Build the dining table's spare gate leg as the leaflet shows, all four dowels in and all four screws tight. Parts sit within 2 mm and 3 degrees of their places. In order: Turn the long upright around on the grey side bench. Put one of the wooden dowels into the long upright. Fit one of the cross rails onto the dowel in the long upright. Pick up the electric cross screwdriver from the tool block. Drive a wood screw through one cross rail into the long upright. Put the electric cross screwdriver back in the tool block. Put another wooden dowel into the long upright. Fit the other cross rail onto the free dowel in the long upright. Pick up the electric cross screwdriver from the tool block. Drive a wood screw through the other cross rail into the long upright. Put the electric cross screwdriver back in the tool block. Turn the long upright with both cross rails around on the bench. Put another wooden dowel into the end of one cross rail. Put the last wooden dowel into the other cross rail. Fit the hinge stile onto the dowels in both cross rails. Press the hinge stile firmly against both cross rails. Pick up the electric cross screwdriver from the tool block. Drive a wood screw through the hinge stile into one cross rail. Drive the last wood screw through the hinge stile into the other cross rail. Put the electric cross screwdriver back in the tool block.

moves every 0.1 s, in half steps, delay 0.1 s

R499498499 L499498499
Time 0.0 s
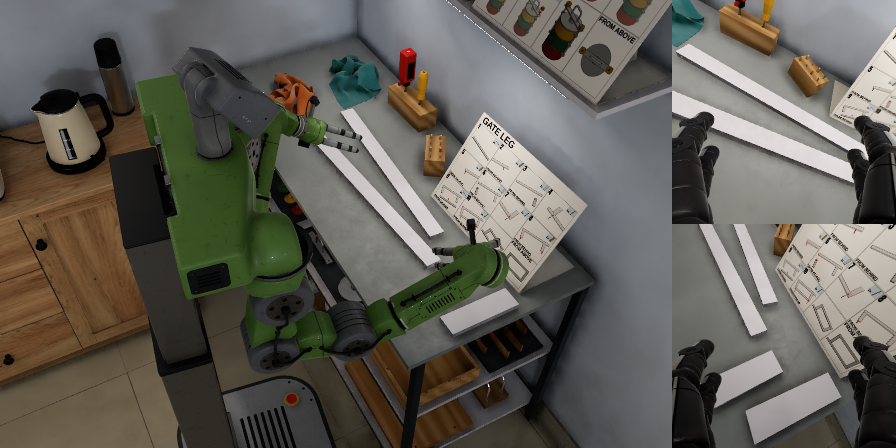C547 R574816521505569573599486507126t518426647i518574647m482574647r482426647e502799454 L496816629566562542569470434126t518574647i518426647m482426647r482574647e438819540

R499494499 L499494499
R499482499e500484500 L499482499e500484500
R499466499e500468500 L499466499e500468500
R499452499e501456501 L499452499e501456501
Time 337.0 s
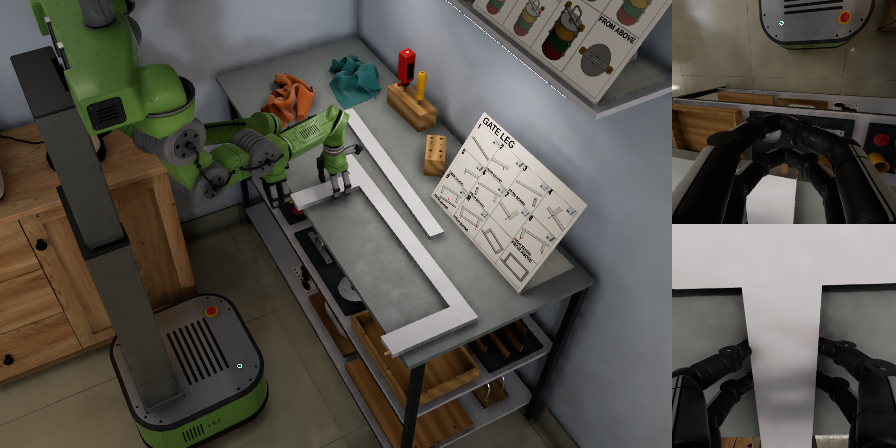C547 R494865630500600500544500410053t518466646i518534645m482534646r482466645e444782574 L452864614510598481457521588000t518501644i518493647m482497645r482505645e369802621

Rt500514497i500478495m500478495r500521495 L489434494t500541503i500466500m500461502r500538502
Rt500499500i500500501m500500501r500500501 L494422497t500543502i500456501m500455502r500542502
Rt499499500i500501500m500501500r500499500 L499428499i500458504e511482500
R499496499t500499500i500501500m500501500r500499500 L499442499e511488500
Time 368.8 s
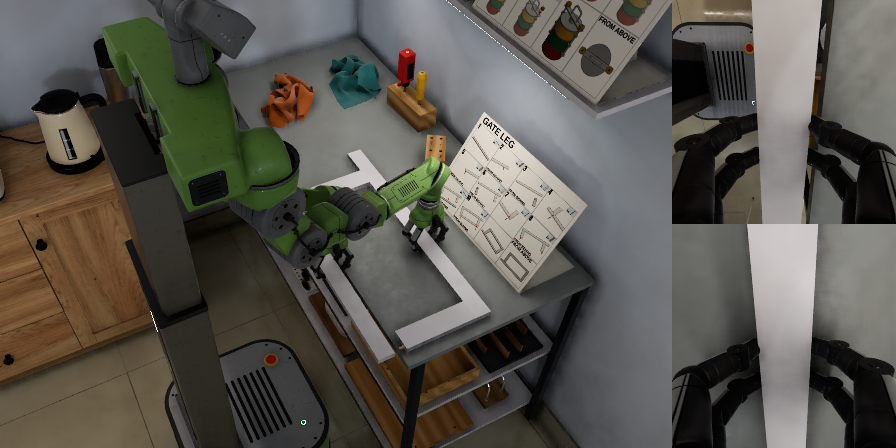C547 R559865576500600500589500545038t519474645i518528645m482528645r482474645e505782524 L492863550499600500590501544038t518526645i518473645m482473645r482527645e418801571

R510494505 L519504509i501560451m501559450r501441456
L514504506i501560451m501559450r501441456
L508504503i501560451m501559450r501441456
L506502503i501560451m501559450r501441456
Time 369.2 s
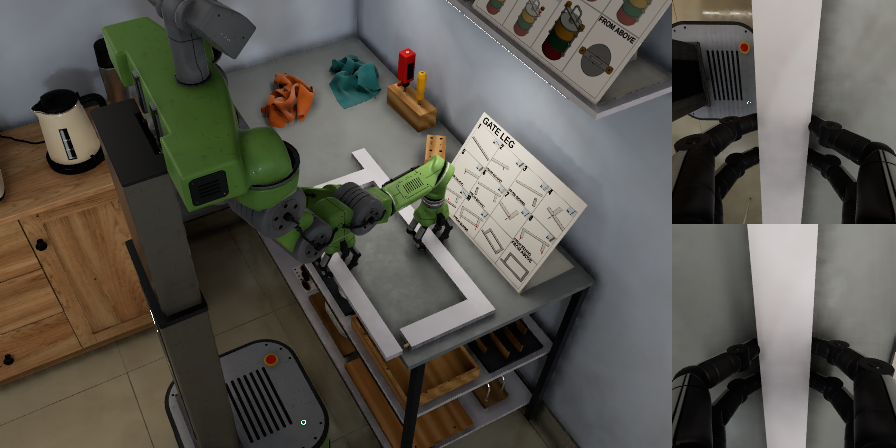C547 R560865576500600500589500545038t519474645i518528645m482528645r482474645e506781525 L496865552499600500590501544038t518526645i518473645m482473645r482527645e421801570

Li501560451m501559450r501441456
L500498500i501560451m501559450r501441456
Li501560451m501559450r501441456
Li501560451m501559450r501441456
Li501560451m501559450r501441456
Li501560451m501559450r501441456
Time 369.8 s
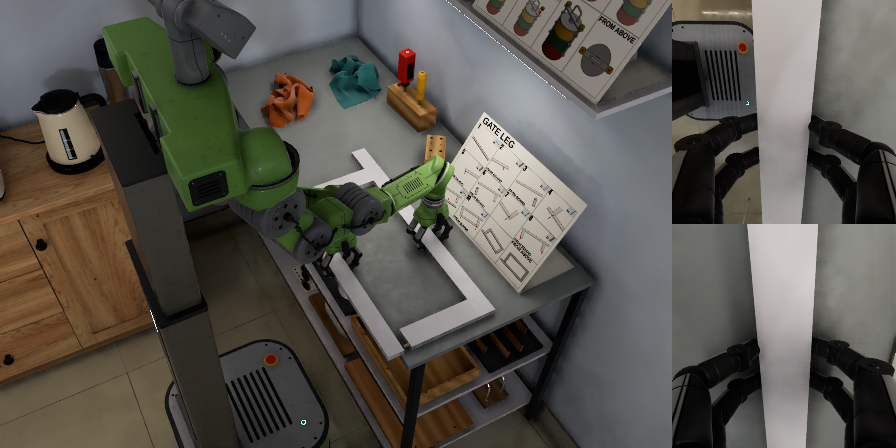C547 R560865576500600500589500545038t519474645i518528645m482528645r482474645e506782525 L497865552500600500590500544038t518526645i518473645m482473645r482527645e421801570

Li501560451m501559450r501441456
L499498496i501560451m501559450r501441456
Li501560451m501559450r501441456
Li501560451m501559450r501441456
Li501560451m501559450r501441456
Rt499545471i501439452m501439453r501558456 Li501560451m501559450r501441456
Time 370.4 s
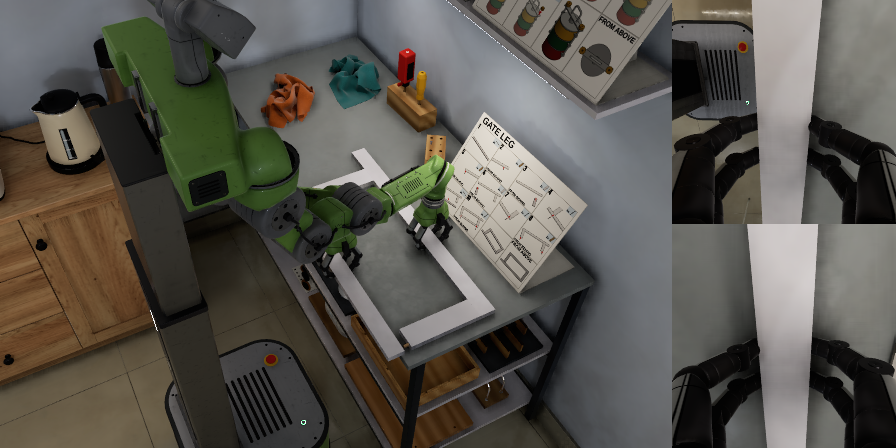C547 R560865576500600500589500545038t519474645i518528645m482528645r482474645e506782525 L497865552500600500590500544038t518526645i518473645m482473645r482527645e422801570

Li501560451m501559450r501441456
L496498501i501560451m501559450r501441456
Li501560451m501559450r501441456
L497498503i501560451m501559450r501441456
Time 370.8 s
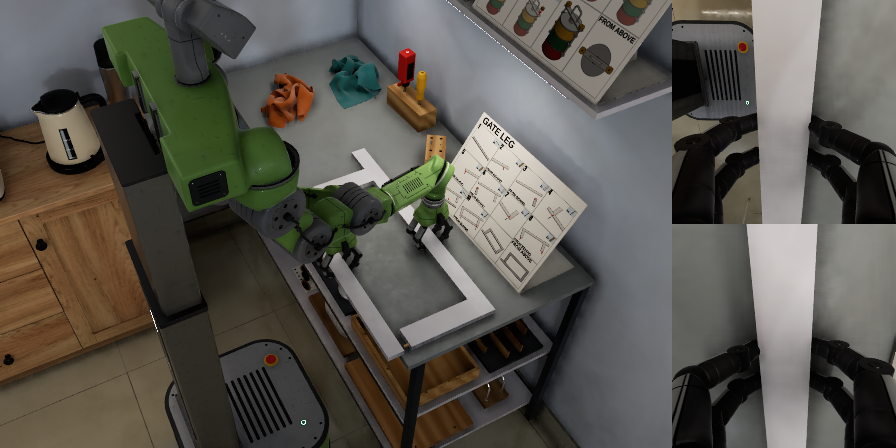C547 R560865576500600500589500545038t518474645i518528645m482528645r482474645e506781525 L496865552500600500590500544038t518526645i518473645m482473645r482527645e421801570

Li501560451m501559450r501441456
Li501560451m501559450r501441456
Li501560451m501559450r501441456
Li501560451m501559450r501441456
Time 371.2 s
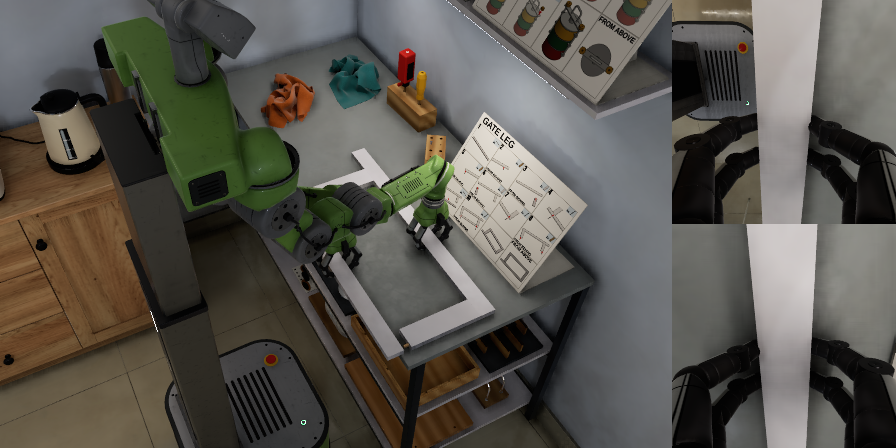C547 R560865576500600500589500545038t518474645i518528645m482528645r482474645e506781525 L496865553500600500590500544038t518526645i518473645m482473645r482527645e421801570

L500496500i501560451m501559450r501441456
R497496497 L503496500i501560451m501559450r501441456
R496498498 L506496503i501560451m501559450r501441456
L508496503i501560451m501559450r501441456
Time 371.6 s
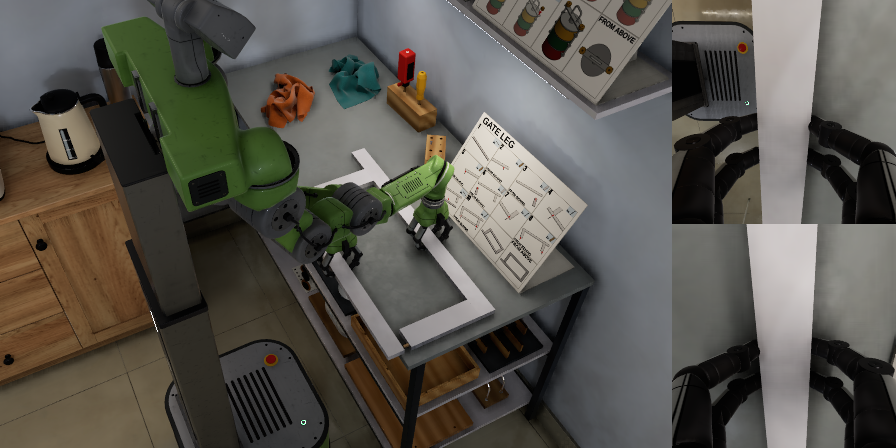C547 R560865576500600500589500545038t518474645i518528645m482528645r482474645e506782525 L497865553500600500590500544038t518526645i518473645m482473645r482527645e422801570

R496498498 L510496505i501560450m501559450r501441455
L510496505i501560450m501559450r501441455
R494498497 L510496505i501560450m501559450r501441455
R493500496i501439451m501439452r501558456 L511494506i501560450m501560450r501441456
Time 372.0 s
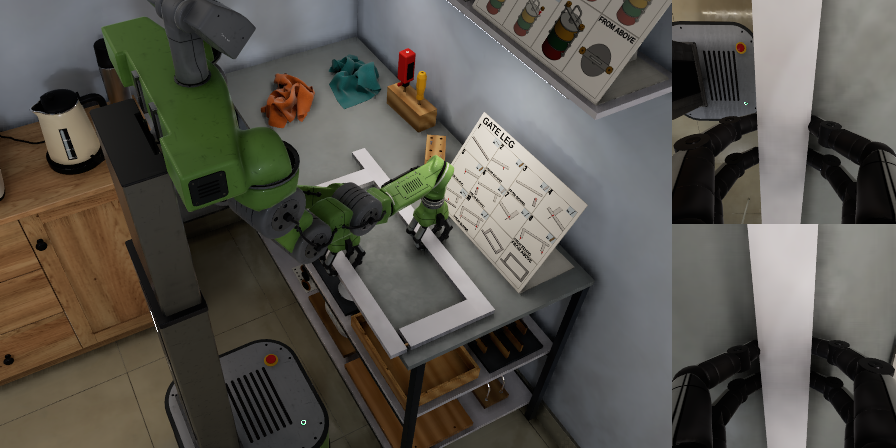C547 R560865577501600500589499545038t518475645i518529645m482528645r482474645e506782525 L499865554499600500590501544038t518526645i518472645m482472645r482526645e424801570

L512494508i501560450m501560449r501442456
Rt501544472i501438451m501438451r501557457 L514492506i501560450m501560449r501442456
R489502494t501543473i501437450m501437451r501556458 L513492505i501561450m501560449r501442456
L513492505t500457477i501561450m501561449r501442457
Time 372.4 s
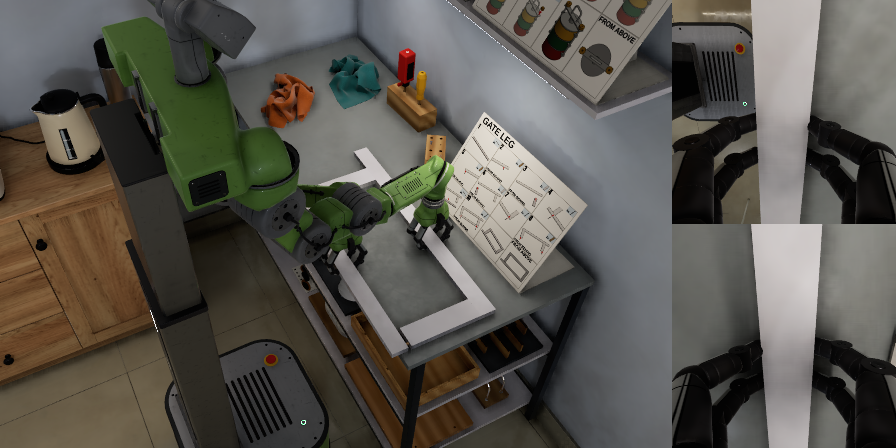C547 R561865577501600500590499545038t518477644i518531645m482530645r482476644e506782525 L500865555499600500590501544038t518525645i518471645m482471645r482525645e425801570

Rt499541474i501436449m501436450r501555458 L511492503i501561449m501561449r501443457
Li501562449m501562448r501444457
Lt500459478i501563448m501562448r501444458
Li501563448m501563448r501445458
Li501563448m501563448r501445458
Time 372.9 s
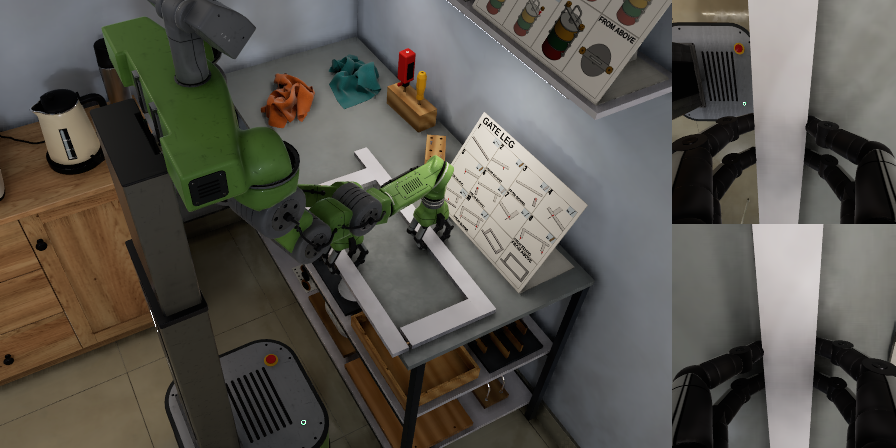C547 R561865577501600500590499544038t517478644i518532645m482531645r482477644e506782525 L501865555499600500590501544038t518524645i518470645m482470645r482524644e425801569

R492500494 L503494500i501563448m501563448r501445458
R493498496 L499496499i501563448m501563448r501445458
R494498497 Li501563448m501562448r501444457
R499496499 L500498500t500467485i501554466m501554466r501453472
L500498500t500488497i501522494m501522494r501481495
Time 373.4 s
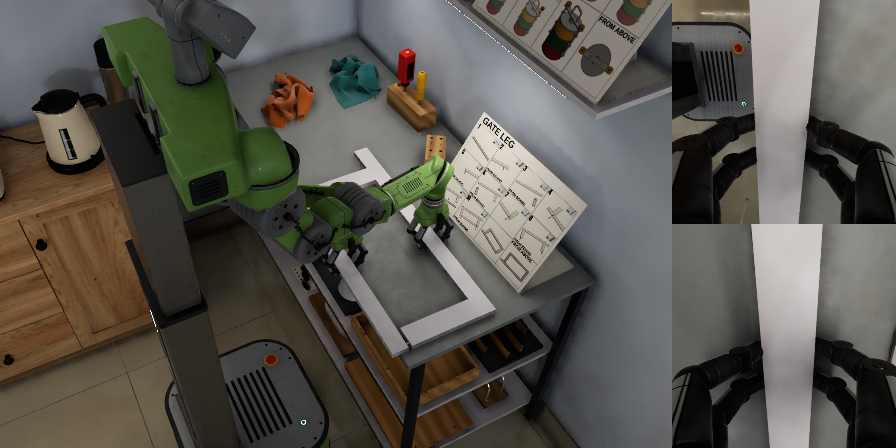C547 R561865577501600500590499544038t517477644i518531645m482531645r482477644e506781525 L501865555500600500590500544038t518524645i518470645m482470644r482524645e425801570

Lt500500499i500500501m500500501r500500501
Lt500501499i500499500m500499500
Li500499500m500499500r500500499
Lt500501500i500499499m500499499r500501499
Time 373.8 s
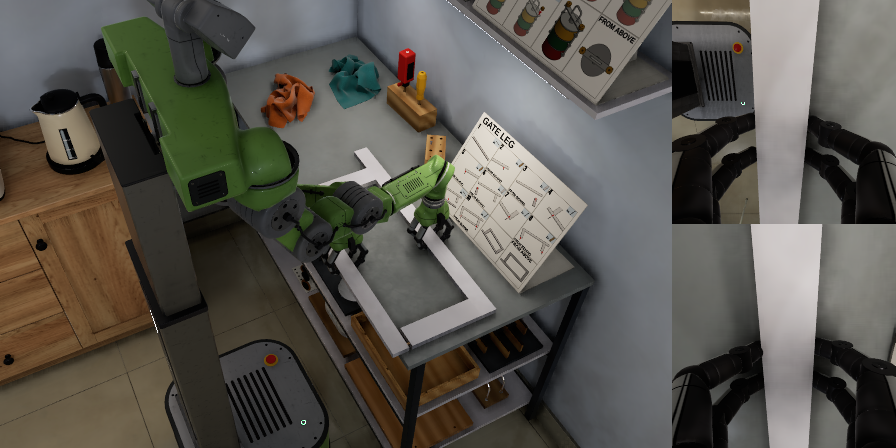C547 R561865577501600500590499544038t517477644i518531645m482531645r482477644e506781525 L501865555500600500590500544043t518527645i518467646m482467645r482526646e425801569

Lt500507501i500496500m500496500r500507500
Lt501512502i500492501m500492501r500512501
Lt501509501i500492501m500492501
Li500497501m500497501r500508501
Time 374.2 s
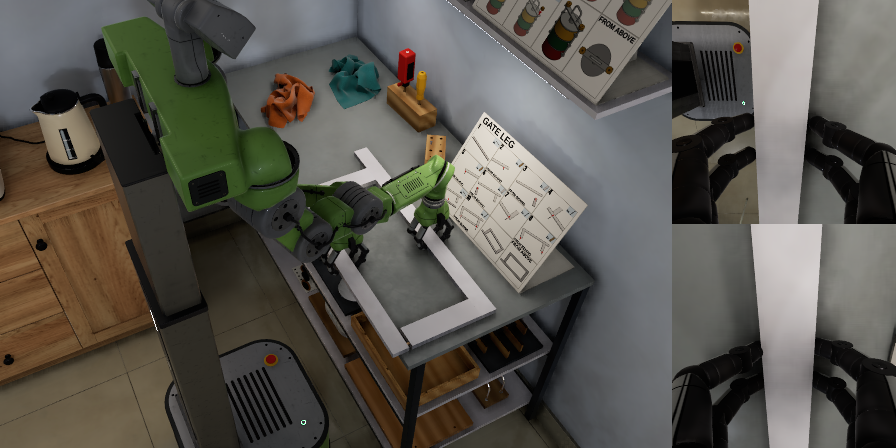C547 R561865577501600500590499544038t517477644i518531645m482531645r482477644e506781525 L501865555500600500590500544053t518533646i518464646m482464646r482531646e425801570

Rt501533483i501445467m501445467r501546472 Li500501500m500501500r500506501
Rt500512496i500478494m500478494r500518494 Lm500503500
Rt500499500i500500501m500500501r500501500 Li500502500
Ri500501500m500501500r500501500 Lr500504500
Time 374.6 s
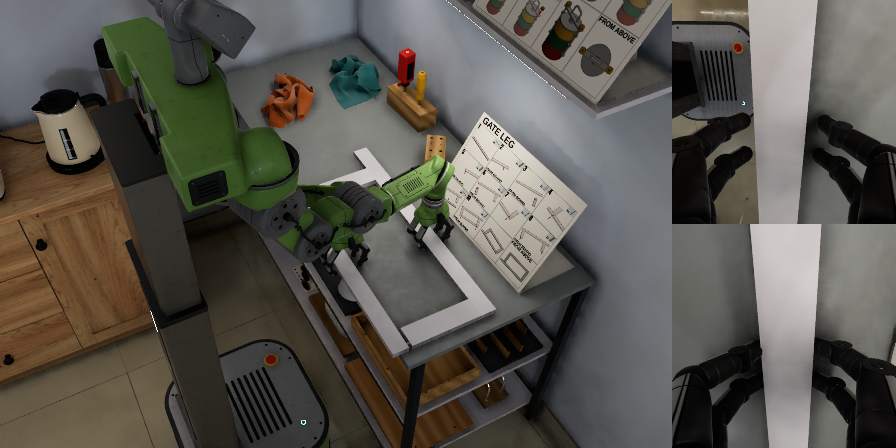C547 R561865577501600500589499545040t518475644i518531645m482530645r482475645e506781525 L501865555500600500590500544060t519538646i518461646m482461646r482538646e425801570

Rt500500499i500502500m500502500r500500499
Rt500499500i500501500m500502500r500500499
Rt500494500i500505500m500505500r500494500
Rt500489501i500508500m500508500r500488501 Lr500502501
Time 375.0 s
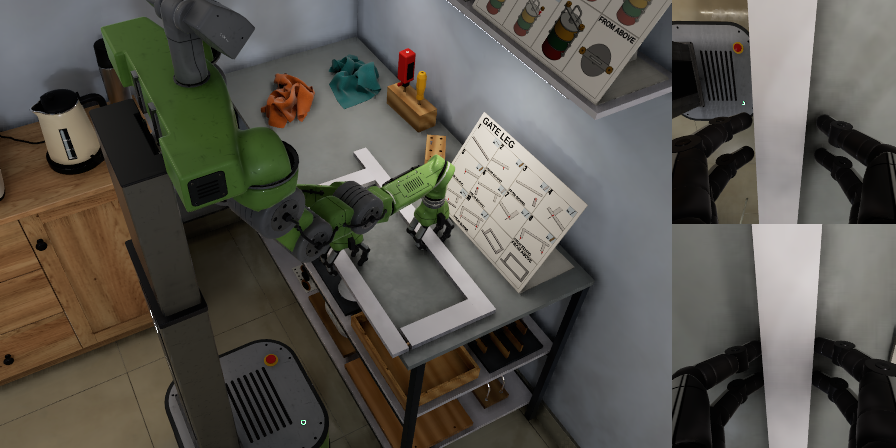C547 R561865577500600500589500545045t517473644i518534645m482534646r482473645e507781526 L501865555500600500590500544059t519538646i518462646m482462646r482539646e425801570

Rt501490502i500507501m500506501
Ri500502501m500501501r500493501
Ri500498501 L497498500r500501501
L499488501
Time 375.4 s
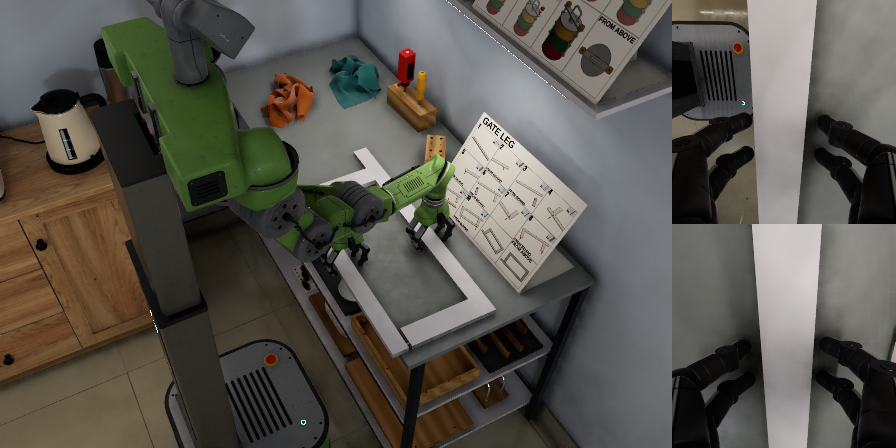C547 R561865577500600500589500545062t518462646i518540646m482539647r482462646e507781526 L501865555500600500590500544059t519538646i518462646m482462646r482540647e425801570

R499498499m500498500 L497474506t500503500i500497500m500497500r500503500
R497486497i500498500 L491458517t500509500i500491500m500491500r500507499
R499472493t500497500i500501500m500502500r500497500 L483446529t500512500i500488500m500488500r500510499
R508456482t500491500i500508500m500509500r500492500 L474440546t500510500
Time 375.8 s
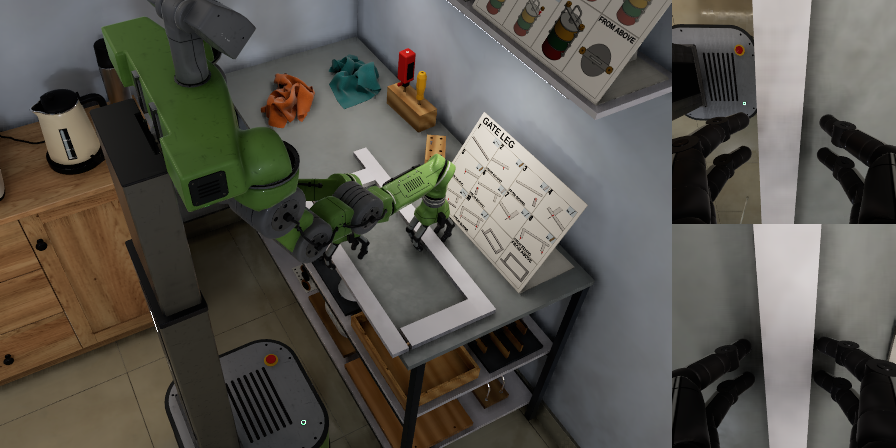C547 R561862576500600500589500545061t518462646i518538647m482538647r482461646e506781525 L499857559500600500590500544074t519545646i518455647m482455646r482546647e423799570

R514448468t500488500i500512500m500512500r500488500e499496479 L467440558
R523440451m500510500e502496470 L464442564e483486502
R530438439 L467444564
R532442432r500498500 L470454556
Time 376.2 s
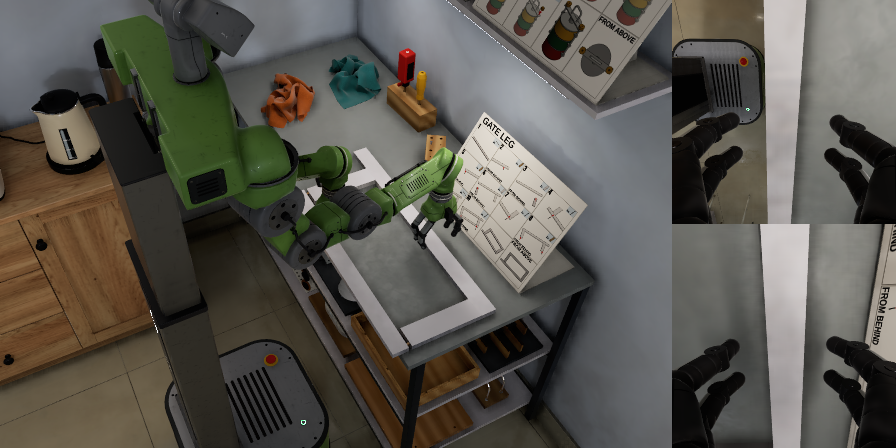C547 R566851567501600500589499545083t518450646i518549647m482549647r482450646e506780518 L492845572500600499590500544084t519551646i518450646m482450646r482550646e416796571

R532444435e506494483 L477464543e485476498
R526454443 L486480524
R521464455
R511480473
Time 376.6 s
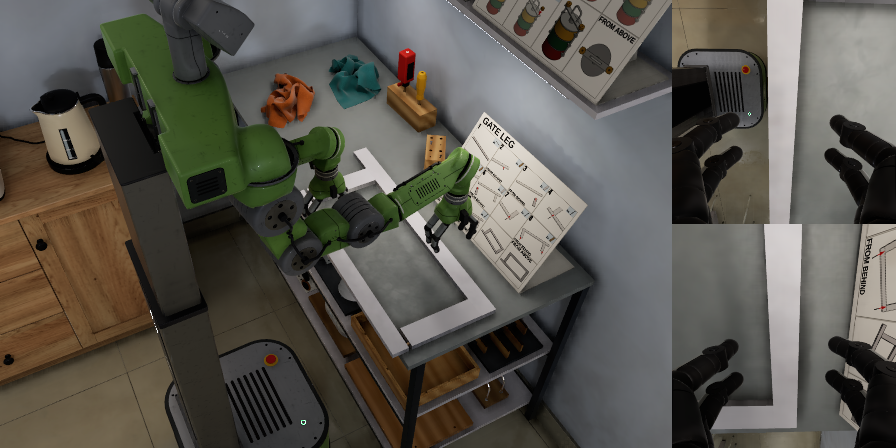C547 R571841555500600500589500545084t518450646i518550647m482550647r482450646e507779513 L489840577500600500590500544084t519551646i518450646m482450646r482550646e414793571

hold
hold
hold
hold
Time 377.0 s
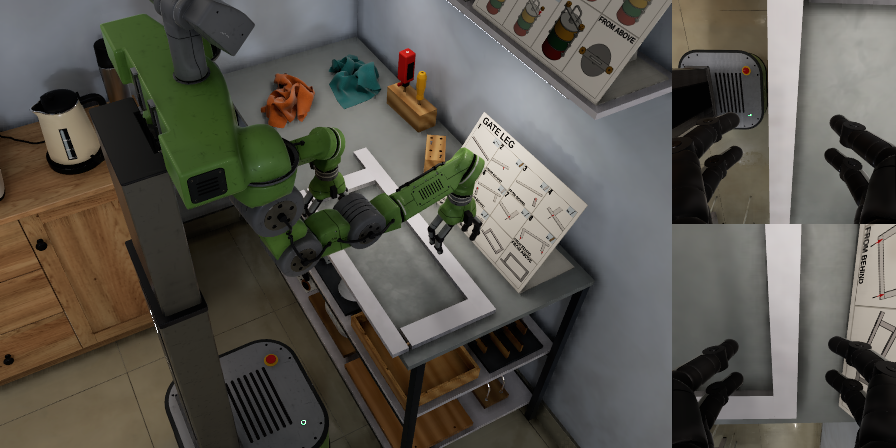C547 R572840554500600500589500545084t518450646i518550647m482550647r482450646e507778512 L490840577500600500590500544084t519551646i518450646m482450646r482550646e414793571

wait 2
R497500500
hold
R499500499
hold
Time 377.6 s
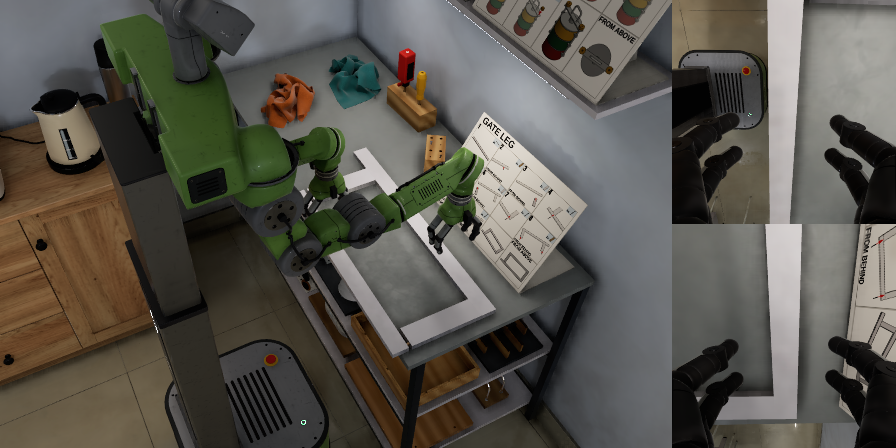C547 R572840555500600500589500545084t518450646i518550647m482550647r482450646e507778512 L489840577500600500590500544084t519551646i518450646m482450646r482550646e414793571

hold
B500497500
B498490500
B496479500
B493468500
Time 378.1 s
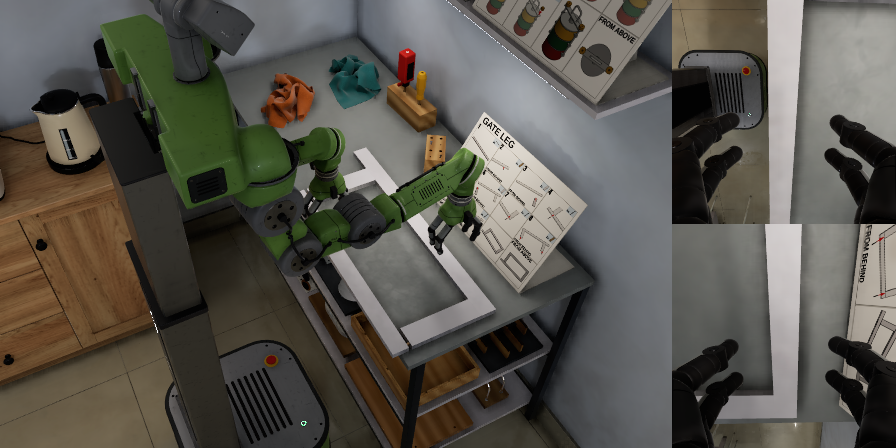C547 R572840554500600499589500545084t518450646i518550647m482550647r482450646e508778511 L490840577500600500590500544084t519551646i518450646m482450646r482550646e415793569

B492458500
B490450500
B489443500
B488438500
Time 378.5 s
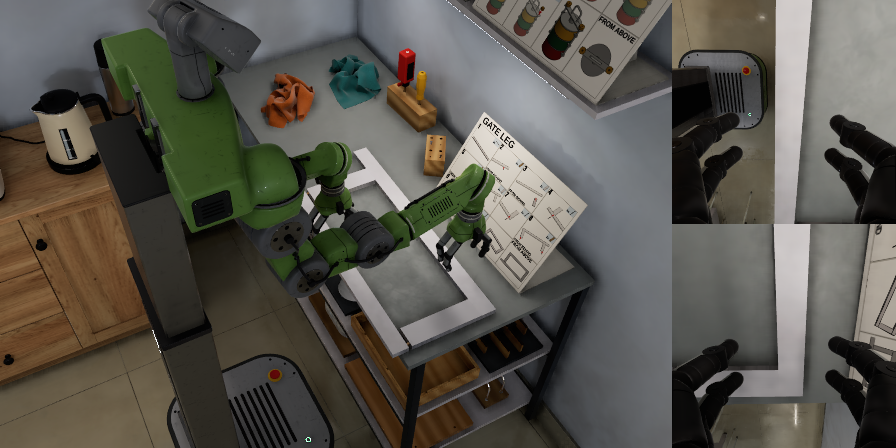C547 R577840537500600500589500545084t518450646i518550647m482550647r482450646e512778495 L494840560500600500590500544084t519551646i518450646m482450646r482550646e419793553

R497498500 B488436500
B487436500
B488438500
B489442500
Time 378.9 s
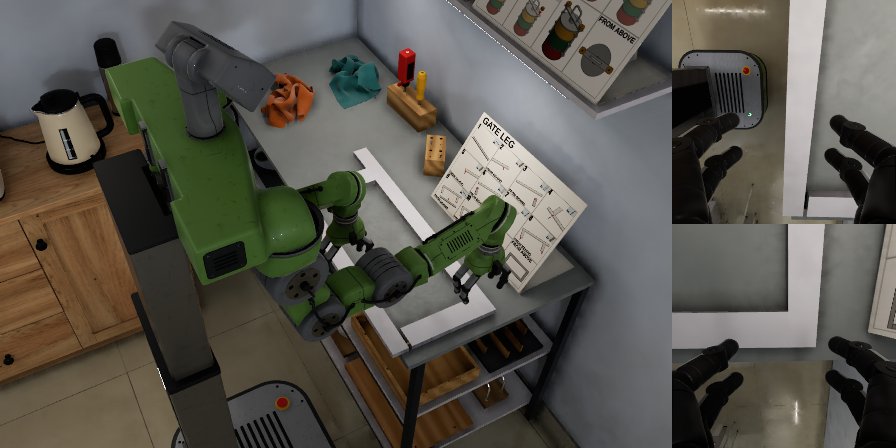C547 R585840508500600500589500545084t518450646i518550647m482550647r482450646e521778463 L503840531500600500590500544084t519551646i518450646m482450646r482550646e428793521

B490448500
B491456500
B493465500
B495475500
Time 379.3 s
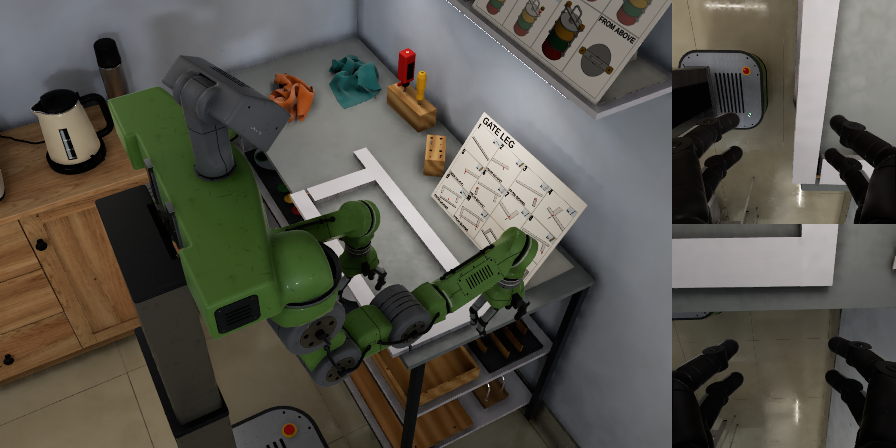C547 R591840489500600500589500545084t518450646i518550647m482550647r482450646e526778447 L509840512500600500590500544084t519551646i518450646m482450646r482550646e433793506

B497486500
hold
hold
hold
